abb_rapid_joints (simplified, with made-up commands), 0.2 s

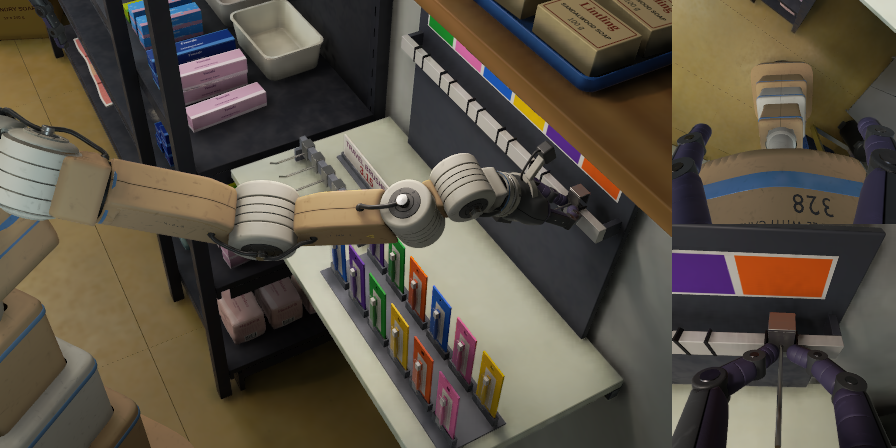R joints 48 46 57 51 -25 -60 77, 440 -858 292, 69 -49 -53, -59 -81 0, 6, tips 0 -12 146, 0 10 147. L joints 161 -14 -120 82 -35 73 -63, 283 -26 437, 0 0 -100, 0 -100 0, 126, tips 0 75 146, 0 -74 147. Torso joints 605. Base. Camera -442 -917 1124, 61 30 -73, 45 -89 1
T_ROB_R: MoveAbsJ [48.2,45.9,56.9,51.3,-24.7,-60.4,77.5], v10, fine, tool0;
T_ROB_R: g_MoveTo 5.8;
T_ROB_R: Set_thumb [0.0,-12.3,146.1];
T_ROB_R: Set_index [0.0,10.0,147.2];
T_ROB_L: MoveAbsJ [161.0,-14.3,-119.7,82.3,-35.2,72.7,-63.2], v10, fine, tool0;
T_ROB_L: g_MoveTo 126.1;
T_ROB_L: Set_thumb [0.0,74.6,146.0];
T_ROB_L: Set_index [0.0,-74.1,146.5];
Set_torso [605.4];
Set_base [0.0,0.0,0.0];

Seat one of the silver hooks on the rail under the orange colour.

T_ROB_R: MoveAbsJ [47.6,45.6,57.2,50.5,-24.4,-59.2,77.1], v40, fine, tool0;
T_ROB_R: g_MoveTo 0.0;
T_ROB_R: Set_thumb [0.0,-2.3,142.1];
T_ROB_R: Set_index [0.0,-4.9,140.2];
T_ROB_L: MoveAbsJ [161.0,-14.4,-119.8,82.2,-35.2,72.8,-63.2], v10, fine, tool0;
